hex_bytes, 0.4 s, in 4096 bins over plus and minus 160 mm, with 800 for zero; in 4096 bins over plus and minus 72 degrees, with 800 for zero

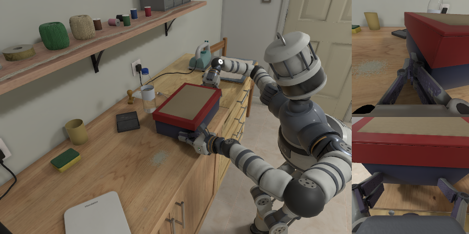R 119 601 1020, -37 53 -76, -90 0 44, 115. L -3 604 722, -72 28 63, 65 -6 76, 0. Camera 652, -3 57 82, 100 5 0

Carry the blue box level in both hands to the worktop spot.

73F7FF8338008008000E474F82B844800800800FFF
